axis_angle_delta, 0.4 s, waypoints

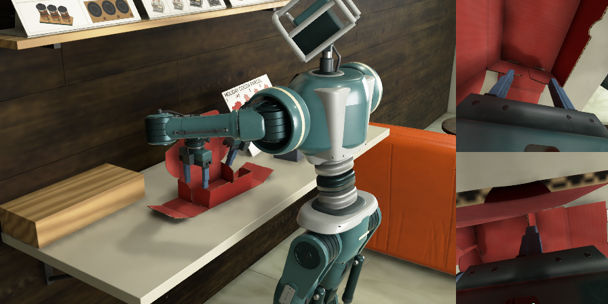R 490 -106 80, 33 15 -93, 2 -99 -15, 0. L 445 119 86, 0 0 -100, -100 -2 0, 71. Base. Camera -780 1362 830, 62 -71 -34, -76 -65 -1

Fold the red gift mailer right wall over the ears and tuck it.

right position: 0.0 0.0 -0.2; rotation: -0.72 0.61 -0.33 0.4; gripper: 0.0
left position: 0.8 0.2 -0.9; rotation: -0.40 -0.90 -0.18 0.4; gripper: 7.1
base: 0.0 0.0 0.0
